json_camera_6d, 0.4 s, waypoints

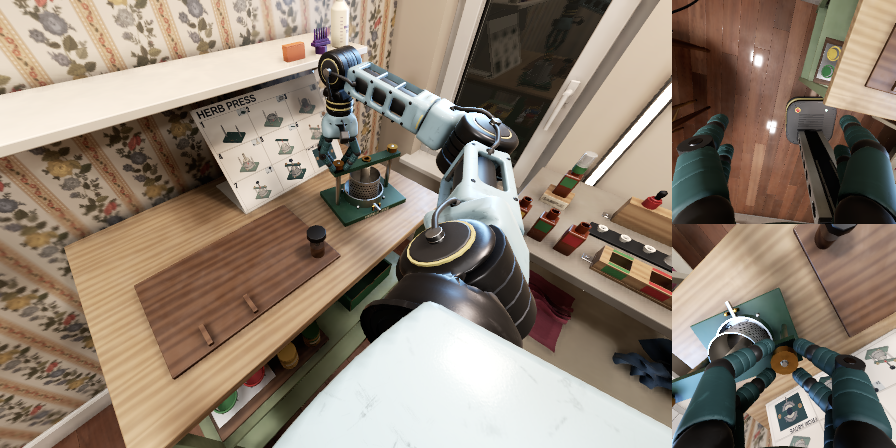R 7 -160 680, -1 69 73, -99 9 -10, 18, tips 18 -17 131, 19 17 131, -19 17 131, -19 -17 131. L -412 276 158, 0 69 72, 56 -60 57, 112, tips 19 66 131, 19 -66 131, -19 -66 131, -19 66 131. Base. Head -56 47. Camera 550, 0 -69 -73
{"right": {"position": [0.007, -0.160, 0.680], "rotation": [0.135, 0.720, -0.681, -0.991, 0.093, -0.098], "gripper": 0.018, "thumb": [0.018, -0.017, 0.131], "index": [0.019, 0.017, 0.131], "middle": [-0.019, 0.017, 0.131], "ring": [-0.019, -0.017, 0.131]}, "left": {"position": [-0.412, 0.276, 0.158], "rotation": [-0.828, -0.407, 0.386, 0.561, -0.600, 0.571], "gripper": 0.112, "thumb": [0.019, 0.066, 0.131], "index": [0.019, -0.066, 0.131], "middle": [-0.019, -0.066, 0.131], "ring": [-0.019, 0.066, 0.131]}, "base": [0.000, 0.000, 0.000], "head": [-0.975, 0.812]}

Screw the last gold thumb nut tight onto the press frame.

{"right": {"position": [0.007, -0.160, 0.679], "rotation": [0.957, 0.210, -0.198, -0.289, 0.694, -0.660], "gripper": 0.018, "thumb": [0.018, -0.017, 0.131], "index": [0.019, 0.018, 0.131], "middle": [-0.019, 0.017, 0.131], "ring": [-0.019, -0.017, 0.131]}, "left": {"position": [-0.412, 0.276, 0.158], "rotation": [-0.828, -0.408, 0.385, 0.561, -0.600, 0.570], "gripper": 0.112, "thumb": [0.019, 0.066, 0.131], "index": [0.019, -0.066, 0.131], "middle": [-0.019, -0.066, 0.131], "ring": [-0.019, 0.066, 0.131]}, "base": [0.000, 0.000, 0.000], "head": [-0.975, 0.812]}
